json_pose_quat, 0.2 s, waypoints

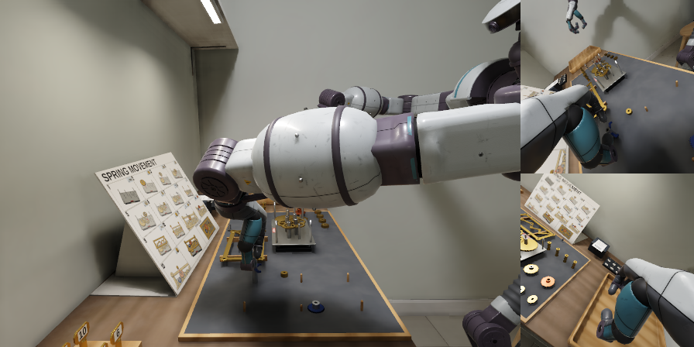R 639 -471 214, 0 -1 -100, 100 9 0, 19, tips 24 31 133, 25 86 135, 9 54 93. L 833 208 56, 0 0 -100, 16 99 0, 14, tips 24 -34 133, 26 -83 135, 9 -54 93. Base. Camera 794 851 357, 3 -99 -16, -100 -2 -3
{"right": {"position": [0.639, -0.471, 0.214], "rotation": [0.001, 0.674, 0.739, -0.003], "gripper": 0.019, "thumb": [0.024, 0.031, 0.133], "index": [0.025, 0.086, 0.135], "middle": [0.009, 0.054, 0.093]}, "left": {"position": [0.833, 0.208, 0.056], "rotation": [0.001, 0.080, 0.997, 0.000], "gripper": 0.014, "thumb": [0.024, -0.034, 0.133], "index": [0.026, -0.083, 0.135], "middle": [0.009, -0.054, 0.093]}, "base": [0.000, 0.000, 0.000]}

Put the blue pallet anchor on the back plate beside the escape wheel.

{"right": {"rotation": [0.001, 0.674, 0.739, -0.002], "thumb": [0.024, 0.030, 0.133]}, "left": {"position": [0.833, 0.208, 0.048], "gripper": 0.011, "thumb": [0.024, -0.035, 0.133], "index": [0.026, -0.078, 0.135]}}
